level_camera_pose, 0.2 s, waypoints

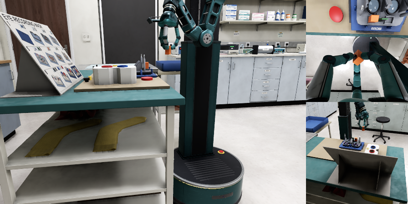R 75 -6 1041, 0 100 1, 34 -1 94, 23, tips 0 -19 151, 18 10 151, -18 10 152. Base. Camera 1014, 0 26 97, 100 1 0
R519499510500600501534499594023t500500500i500500500m500500500 B500500500

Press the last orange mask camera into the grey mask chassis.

R519498510500600501534499594009t500512495i482491491m518490490 B551494367
